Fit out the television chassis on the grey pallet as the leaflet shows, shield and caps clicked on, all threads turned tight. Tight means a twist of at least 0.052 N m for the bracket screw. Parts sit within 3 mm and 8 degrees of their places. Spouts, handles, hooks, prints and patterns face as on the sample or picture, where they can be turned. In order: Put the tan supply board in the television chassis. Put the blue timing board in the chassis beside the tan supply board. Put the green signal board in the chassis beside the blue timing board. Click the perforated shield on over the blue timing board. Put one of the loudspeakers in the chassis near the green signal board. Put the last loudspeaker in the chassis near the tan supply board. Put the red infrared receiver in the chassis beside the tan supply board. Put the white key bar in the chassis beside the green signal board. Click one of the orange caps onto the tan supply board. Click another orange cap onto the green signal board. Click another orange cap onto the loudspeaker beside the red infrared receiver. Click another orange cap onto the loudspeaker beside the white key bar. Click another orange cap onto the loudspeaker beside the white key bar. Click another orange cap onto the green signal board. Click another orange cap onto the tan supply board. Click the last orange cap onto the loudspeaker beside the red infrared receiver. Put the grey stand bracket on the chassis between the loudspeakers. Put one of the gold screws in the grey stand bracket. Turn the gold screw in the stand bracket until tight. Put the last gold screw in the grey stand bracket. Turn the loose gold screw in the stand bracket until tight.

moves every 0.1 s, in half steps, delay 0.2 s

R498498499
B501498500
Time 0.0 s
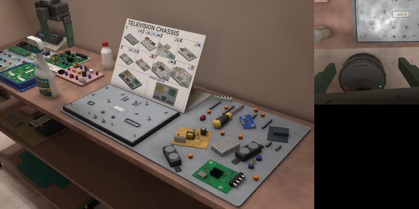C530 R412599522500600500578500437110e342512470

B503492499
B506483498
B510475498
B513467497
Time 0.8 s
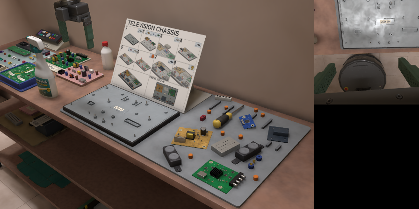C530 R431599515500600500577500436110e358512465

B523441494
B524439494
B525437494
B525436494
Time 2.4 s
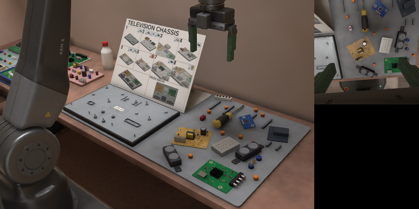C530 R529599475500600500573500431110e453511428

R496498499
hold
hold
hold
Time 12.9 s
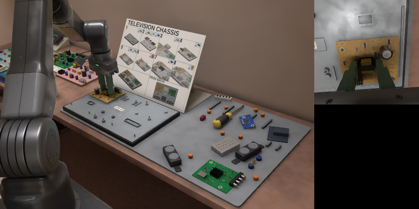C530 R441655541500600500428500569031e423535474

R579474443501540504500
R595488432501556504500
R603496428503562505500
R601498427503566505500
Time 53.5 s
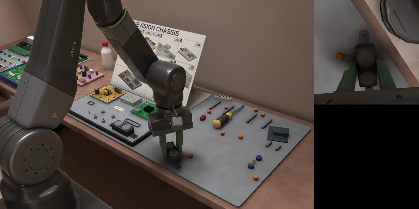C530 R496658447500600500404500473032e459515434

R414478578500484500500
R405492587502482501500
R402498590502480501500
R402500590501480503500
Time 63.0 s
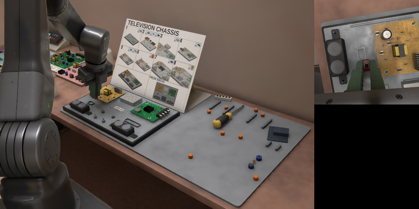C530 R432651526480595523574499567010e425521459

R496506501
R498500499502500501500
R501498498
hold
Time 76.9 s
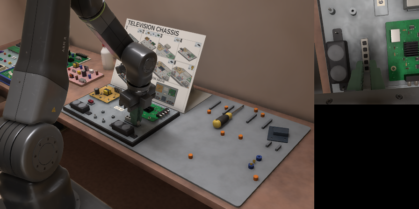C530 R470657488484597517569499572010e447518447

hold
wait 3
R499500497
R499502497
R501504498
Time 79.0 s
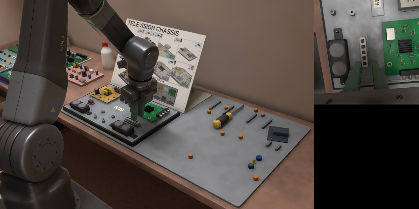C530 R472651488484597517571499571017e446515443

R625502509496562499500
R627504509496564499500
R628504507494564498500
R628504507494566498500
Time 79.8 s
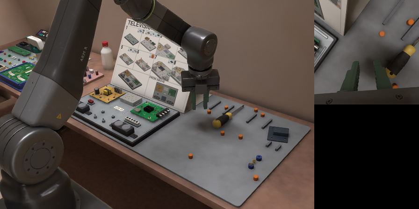C530 R525650491501599516600500493024e469526447

R626504507496564501500
R620506505496562501500
R605506506497554501500
R584508506499542502500
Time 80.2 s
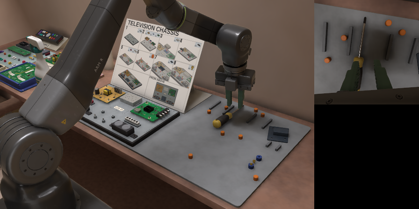C530 R553651493507599510584500446024e483539450

R554512502500522500500
R527516502501508498500
R508510501
hold
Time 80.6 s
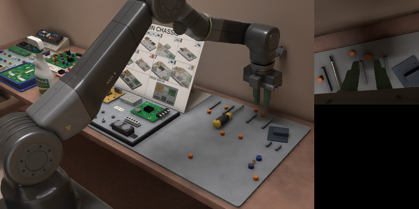C530 R572654494507600506563500422024e494553453

hold
hold
hold
hold
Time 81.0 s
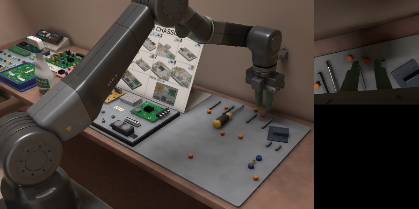C530 R573655494508599507562500422024e494555453

hold
R497514501
R497530501
R497534501
R498524499
R498512499
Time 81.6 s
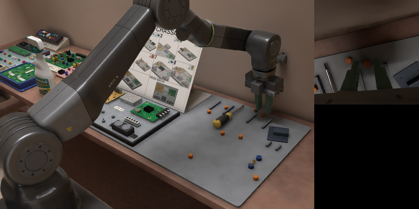C530 R573659494508599507562500422024e495556454

hold
hold
R498498499500500500476
hold
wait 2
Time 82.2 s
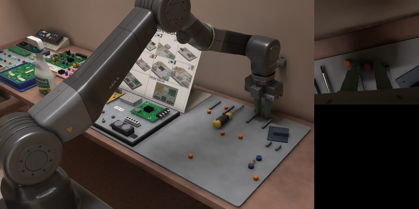C530 R573662494508599507562500422024e496558454

hold
hold
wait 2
R498480499
R494462498
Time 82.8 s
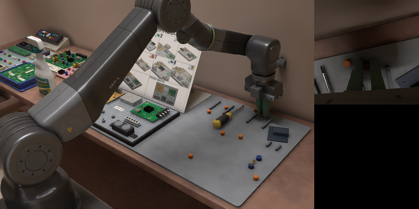C530 R573662494508599507562500422011e496558454

R471452493
R442452486
R412458478
R389472473
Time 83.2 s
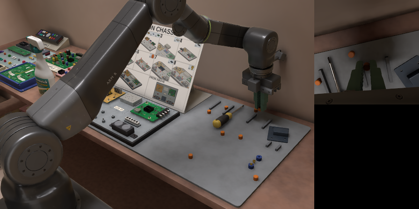C530 R569655493508599507562500422011e493553453

R377480471
R376484473
R376486488
R376488509
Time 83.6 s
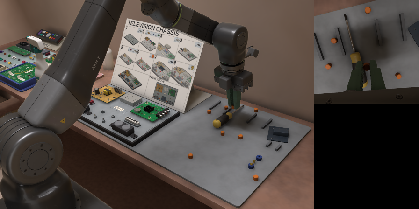C530 R545649488509599507562500422011e479534448

R380492533
R388496555
R396498570
R400498577
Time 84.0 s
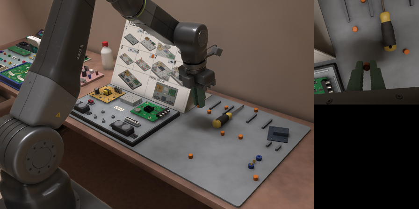C530 R521647490509599507562500422011e463524447

R401498580
R403498580
R403500580
R403500580
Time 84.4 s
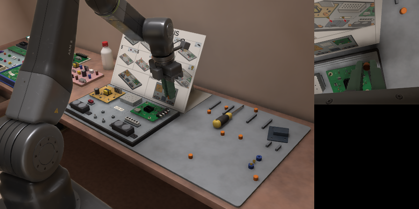C530 R496647509509599506562499422011e450523454

R403498580
R403498580
R403498580
R403498580
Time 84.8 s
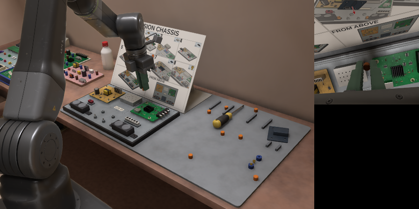C530 R474647527509599506562499422011e439526462

R404500578
R406500577
R417500568
R432504556
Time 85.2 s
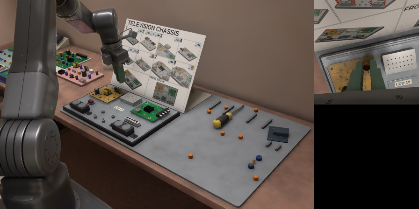C530 R453647546509599506562499422011e428531471

R455510536
R476514517
R492508506
hold
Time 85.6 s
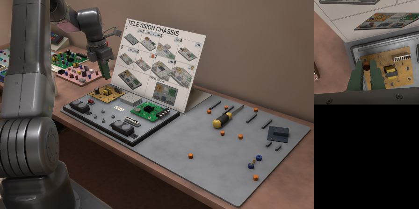C530 R440649557509599506562500422011e420538477

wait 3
R501498496
R502498494
hold
R501498498
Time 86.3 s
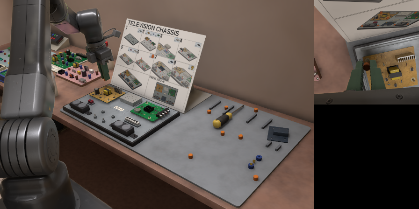C530 R439650557508599507562500422011e419539478

hold
hold
R501506498
R500514500
R500518500
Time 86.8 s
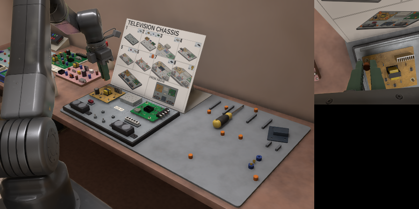C530 R439650557508599507562500422011e419539478

R501516498
R501514498
R501512498
R501510498
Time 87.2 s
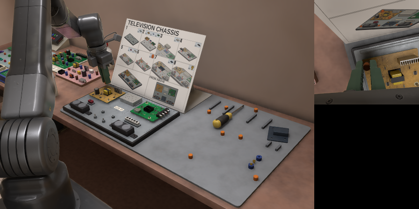C530 R439654557508599506562500422011e419541480

R499510497
R501520498
R501524498
R501530498
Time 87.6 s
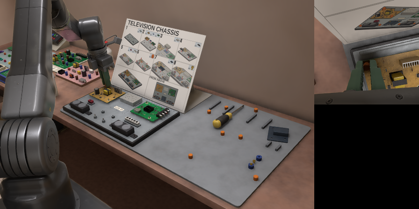C530 R439657557508599507562500422011e419543481

R501538498
R503540499
R503542499
hold
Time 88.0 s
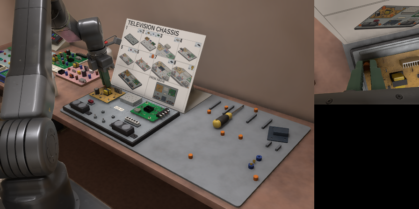C530 R439657557509599508562501422011e419543481

hold
R501520498
R501502498497500501510
R501498498497500501507
R503498499500500500500
hold
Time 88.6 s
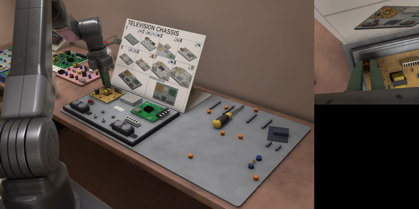C530 R439657557508599506562500422011e419543481

hold
hold
R499494497
R499480497
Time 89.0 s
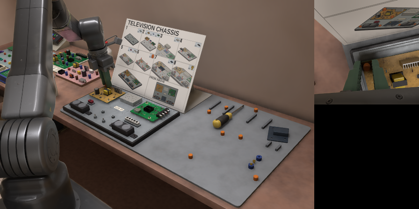C530 R439657557508599506562500422018e419543481

R504464495
R521456481
R541458463500500500506
R567472442500498500500
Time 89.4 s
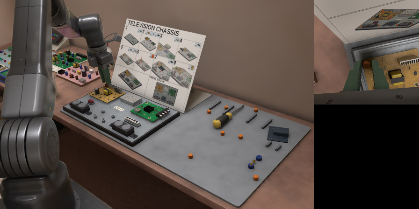C530 R439654557508599506562500422018e420541479

R584486426
R593494418500498500500
R596496417500496500500
R596498417500496500500
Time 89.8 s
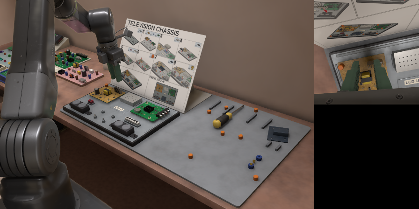C530 R453647545508599506563500422024e427532471

R596498417500496500500
R596498417
R596498417501498498500
R596500417499496497500
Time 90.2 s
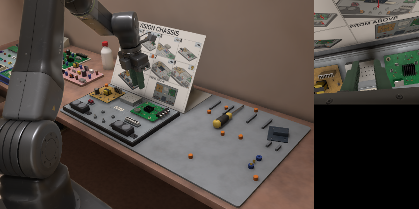C530 R475647527507600507565501424024e438526463

R596500417
R596498417500498500500
R595498419500498500500
R597500420498496499500
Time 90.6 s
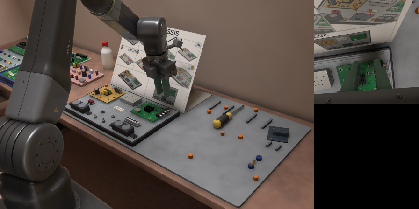C530 R496647509508599507567500426024e449523455

R600500425
R606502444501498498500
R615506468501496498500
R618508498
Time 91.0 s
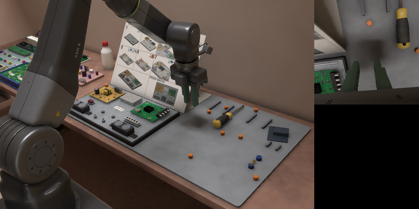C530 R518647492507600507569500427024e462523448

R618510525500498500500
R615512541500496500500
R611514548
R597514544499498497500
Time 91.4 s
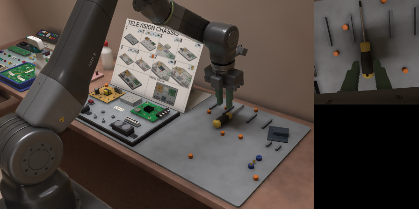C530 R544649491507599508571501429024e477534449

R579514536
R551516525
R525518512
R509512505
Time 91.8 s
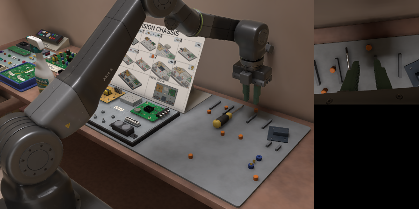C530 R566652500507600507572500430024e490551455

hold
hold
hold
hold
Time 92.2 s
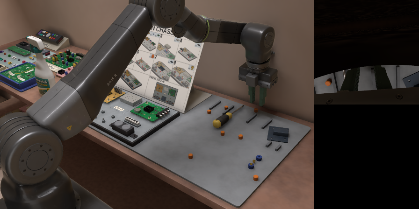C530 R570655502507600507572500430024e493556457

hold
R496498501
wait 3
R497516501502498501500
R497532501
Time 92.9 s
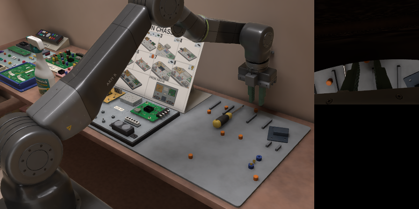C530 R569655502507599507572500430024e492556457

R500534500
R498522499500500500476
R498512499
hold
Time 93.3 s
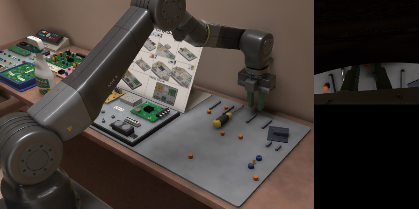C530 R569661502507599508572501431024e493559458

hold
hold
hold
R499494497
